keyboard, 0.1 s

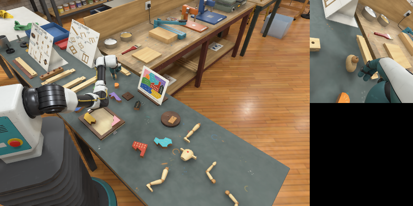R -299 907 1199, 0 100 1, -6 -1 100, 57, tips 15 11 124, 24 83 125, 6 83 125, -10 40 66, -21 39 60. Base. Camera 1887, 0 71 71, 100 0 0

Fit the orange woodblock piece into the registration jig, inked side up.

> f21 s7
